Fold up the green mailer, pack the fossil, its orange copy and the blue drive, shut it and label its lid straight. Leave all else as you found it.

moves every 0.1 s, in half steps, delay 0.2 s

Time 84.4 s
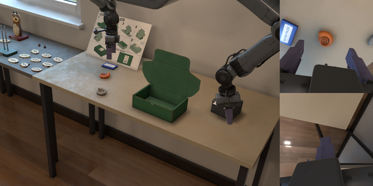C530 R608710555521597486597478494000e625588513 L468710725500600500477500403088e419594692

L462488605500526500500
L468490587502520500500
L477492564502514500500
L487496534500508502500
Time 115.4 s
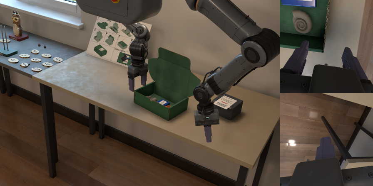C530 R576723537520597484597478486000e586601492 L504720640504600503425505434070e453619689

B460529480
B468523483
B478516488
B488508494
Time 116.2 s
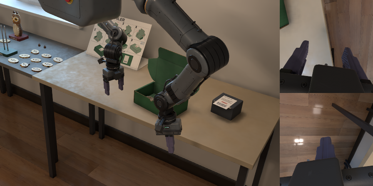C530 R544723521519597482595478478000e554601478 L480720631504600503420505441070e437619684

hold
hold
R511494530502502494540 L500492520500494500474
R523488564502504486540 L497484540500488502500
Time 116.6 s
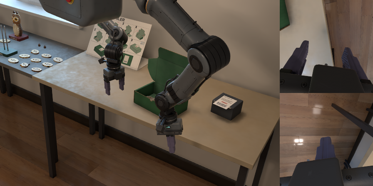C530 R544723521518597482595478478000e554601478 L481720631504600503420505441070e437619684

R534486599504504480540 L495476562502484504500
R540482613506506476540 L497472570502480504500
R546478621507508472534 L495470580502476504500
R546478625505506472500 L494466588502474504500
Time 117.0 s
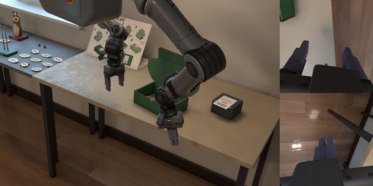C530 R550720537529594484591468474018e551611483 L480716641502600504426504433065e432614689

R546478629507506472500 L494466590502474504500
R546476627507508472500 L496466590502474504500e473460528
R548474625507508470500 L496466588502474504500e478460526
R546476625506504474500 L498464588502476504500
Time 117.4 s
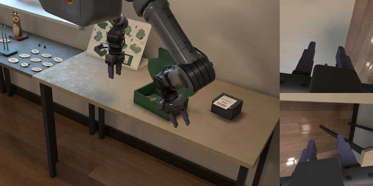C530 R560715565547587486581451468044e552625499 L479709660498600505440503420044e425606696

R550476621510490484500 L506466584500480502500
R552480609516472498500 L523470576498486500500
R552488583522452520500e556446507 L553480555494502494500
R549494559523434536500e549432463 L579486535490516490500
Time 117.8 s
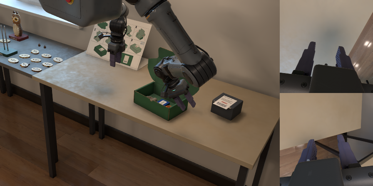C530 R572710595560580498575443468044e561626519 L480700681496600505455502411044e421599700

R543494545523426542500e525446444 L588490524488522488500
R537492543523426544500e511468458 L586490524488522488500
R533490543523426544500e516474492 L584490526490522488500
R537486539523426542500 L586490524490522486500
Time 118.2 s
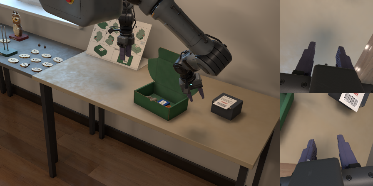C530 R581708606531590531594467500044e568616511 L496698687503600497445500417044e430597699

R533484533521434540500 L576494515490518490500
R522486526517448534500 L554502499494510494500
R516490520515456528500e526484588 L540506489498506496500
R514494516514458524500e528472611 L536508485498506496500
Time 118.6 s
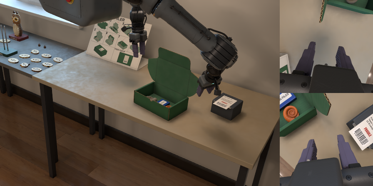C530 R589706615483585549589492546044e573613522 L514696691510599489433499426044e441597696

R503498532512466520500e514482622 L540510479
R473512556508476516500e492500624 L541516471
R453522557504484508500e478512594 L531518469
R457520545502494502500e481514548 L522514474
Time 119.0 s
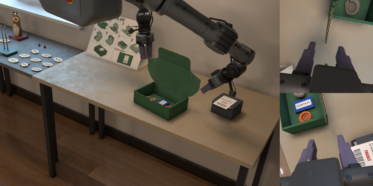C530 R590705621455575548573500568044e576609548 L523699687512598487431499428044e449599692

R476514524e490510516 L514508484
R490508508e496506504 L506504492
R498502502e500502500 L502500500
Re502502498
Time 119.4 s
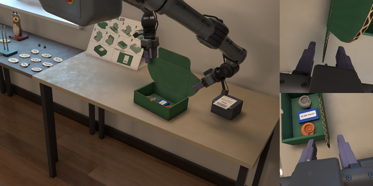C530 R582709630450573547569501572044e573611555 L527701682512598487431499428044e453600689

hold
hold
hold
hold
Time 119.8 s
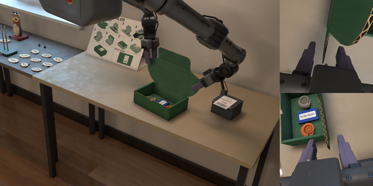C530 R582709630451573547570501572044e573612554 L527701682512598487431499428044e452600689

L502500500
hold
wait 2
R498500500500500500460 L500500502500502500460
R498500498500500500460 L502500502500502500460
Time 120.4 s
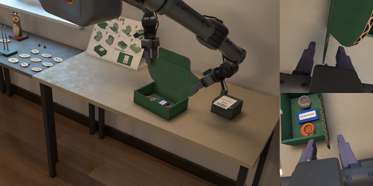C530 R582709630451573547570501572044e573612554 L527701682512598487431499428044e453600689

R498500498500502500460 L502498502500500500460
L502500500500500500463
R498500500500500500463 L500500500
hold
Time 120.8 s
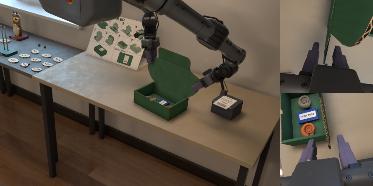C530 R582709629451573548570501571030e573612553 L528701683512598487430499428016e453600689

hold
hold
hold
hold
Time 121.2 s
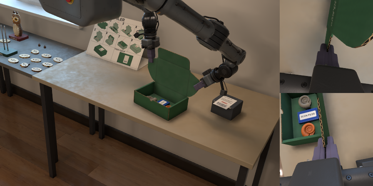C530 R581709629451573547570501571006e573612553 L528701682512598487430499429002e453600689

hold
R494500496500514500500 L498500498500486500500
R488502492500530500500 L494500494500470500500
R482502486500546500500 L490500482500454500500
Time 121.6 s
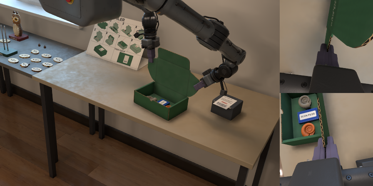C530 R581709629453573549573501568006e573613549 L527701683512598488433499425002e452601689

R478502486500560500500 L488500478500442500500
R470502487502572500500 L489502472500430500500e472522501
R460502491504586498500 L491502466500414500500e478528494
R454502497506596498500 L495502460500404498500e486536484
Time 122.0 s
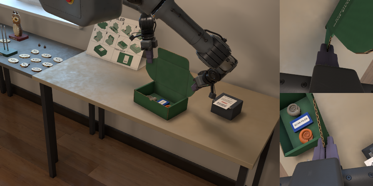C530 R577709626479574564595500531006e567620521 L525701679517598496471501404002e445605690

R452502505508598498500 L501504458500404494500e494540476
R456504511512594496500 L505504460502408492500e503542470
R460506513516586494500e374590518 L507506460504416488500e505542468
R464510507518576492500e351592539 L505508462506428482500
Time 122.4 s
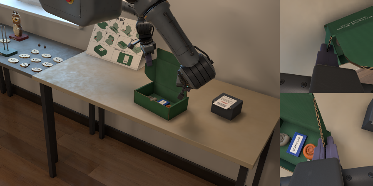C530 R568709627529570565592499460006e549632509 L524701671519598511542502409002e443613686

R468514501520560488500e371568550 L501512468510444478500
R474516496522540484500 L497516472514462474500
R480520490524520478500 L488520474521482472500
R482524488527506472500 L480524474525496472500
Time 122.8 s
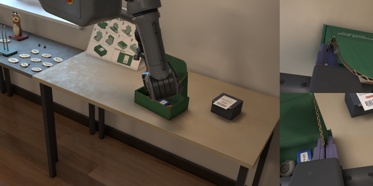C530 R561712627561557555566503425006e524646517 L525704664526592529577499436002e441621681

R484526488529500471500 L476530474527500470500e514466524
R486524490529500471500 L478530476527502472500e552456515
R490522492524500474500 L482528484522502476500e564466497
R492516496516500482500 L486524490516502482500
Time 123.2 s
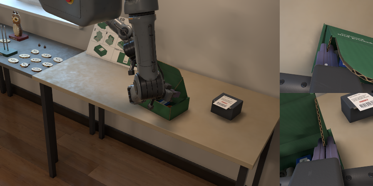C530 R558717624572530563564506423006e514650524 L520709658543577548578495437002e444616684

R494508498508500490500 L492512496508502492500
L498504500500500498500
hold
hold
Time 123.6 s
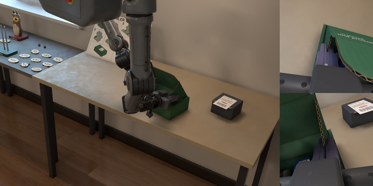C530 R557719624574518565565506424006e509651530 L519712657550568553577494436002e451613682

L500502500500500500540
L500502500500500500540
L500502500498500500540
L500502500498500500540
L500500500500500500537
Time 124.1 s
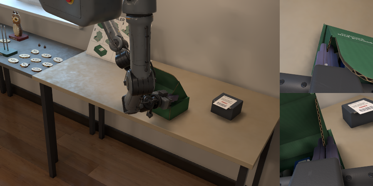C530 R557720624574518565565506424006e509651530 L519712657550568553577494437016e451614682

hold
hold
hold
hold
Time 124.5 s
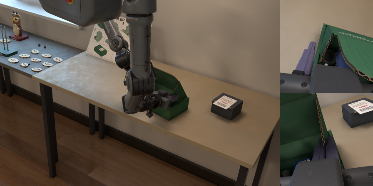C530 R557719624574518565565506424006e509651530 L519712657550569553577493437059e451614682

hold
L496494496
L482476484
L471458467502506502500
L469444451508522508500
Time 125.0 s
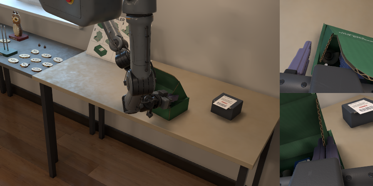C530 R557719624574518565565506424006e509651530 L518711656550569553577494437060e450613683

L479442446516540514500
L499452448526560522500
L513464452531576529500
L517470454533582529500e572422489
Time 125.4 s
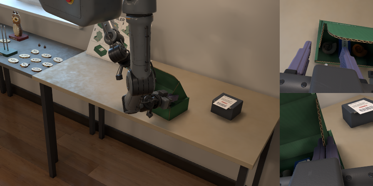C530 R557719624574518565565506424006e509651530 L513699646556569547561505421060e455605685

L517470454533582529500e576414479
L515470454533582531500e571412473
L511472456533580533500e548424483
L513470458533580531500e510452504
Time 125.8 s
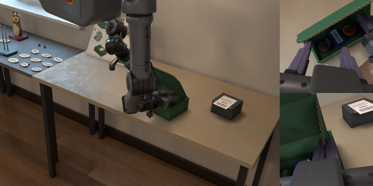C530 R557719624574518565565506424006e509651530 L516692635564572527499536407060e471586681

L523464470527572529500e473480530
L542448511514546520500e447484551
L561442549502522512500e451466547
L567452567494508510500e467454529
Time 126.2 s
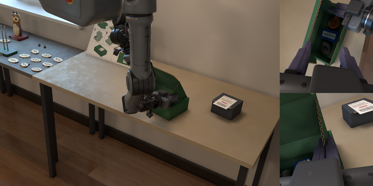C530 R557719623574518565565506424006e509651530 L521684628557582510443547433060e467578687

L563474563492500508500e484464518
L547510547494498506500e498494502
L526536524496500504500
L496542496
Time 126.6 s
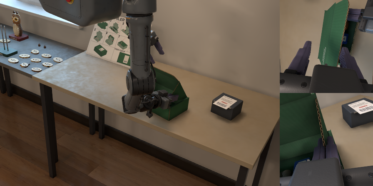C530 R557719624574518565565506424006e509651530 L534676642551586504436541435060e463572690

L474544476
L471554469e488560498
L478564480e480572498
L496562498502500496500e478570496
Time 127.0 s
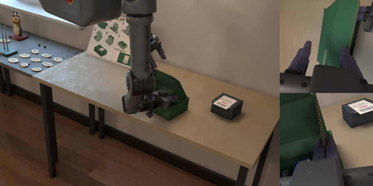C530 R557720624574518565565506424006e509651530 L533686640550586502435539435060e463581689

R502498502 L512558514506500494500e488556490
L524554524506498494500e490550488
L526550526506500494500e486550488
L522544522504500496500
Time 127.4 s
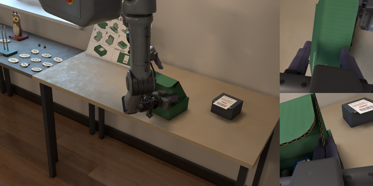C530 R558720624574519565565506424006e509651530 L534700641553585505437543436060e459594688

L516534518
L512518512
hold
hold
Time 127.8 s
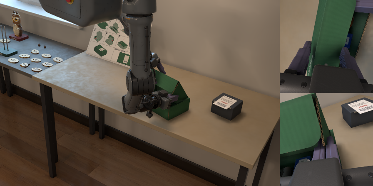C530 R557720624574518564565506424006e509651530 L537707644554584506437544436060e459599686

L502502502502500498460
L500498500502500498460
L502496502500498498460
L504496504
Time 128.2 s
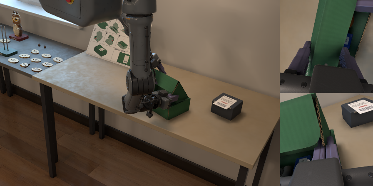C530 R557720624574519564564506424006e509651530 L537707644554584506437545437060e459599686

L502498500500500500490
L500502498500502502490
L502500498498500500490
L502500500498500500490
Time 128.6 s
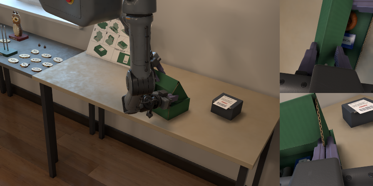C530 R557720624574518565565506424006e509651530 L538705646554584507437546437038e459599686

L500500498500500500490
L496506494500500500490
L496506494498500500490
L498504496498502502490
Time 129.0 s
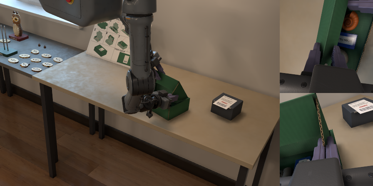C530 R557720624574518565565506424006e509651530 L538705646555583508438546437029e459599686

L494506494498502502490
L496508496498500502490
L496508496498500502490
hold
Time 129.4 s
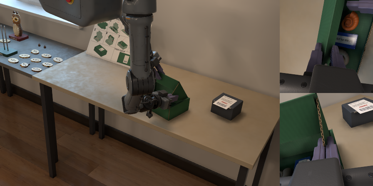C530 R557720624574518565565506424006e509651530 L539705646555583507438546437021e458599686

hold
L492510492498500504494
L492510494498500504494
L494510494496502502494
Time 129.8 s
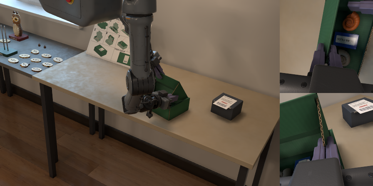C530 R557720624574518565565506424006e509651530 L539704646555583508439547437012e459598686

hold
L492512492496502504500
hold
hold
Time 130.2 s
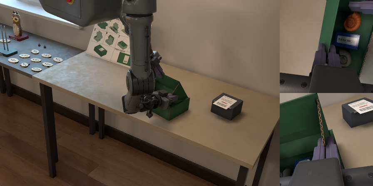C530 R557720624574518565565506424006e509651530 L539704647556582509439548437009e459598686

hold
R500498500500500500516
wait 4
L490512492
hold
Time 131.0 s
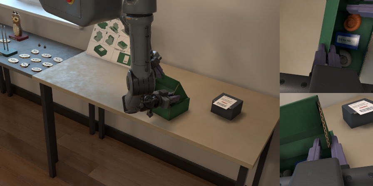C530 R558719624574518565565506424022e509651530 L539704646556582509439549437009e459599686

hold
R484500488
R465494469
R465488455492492508500e525488428
R487480452482482520500e578468391
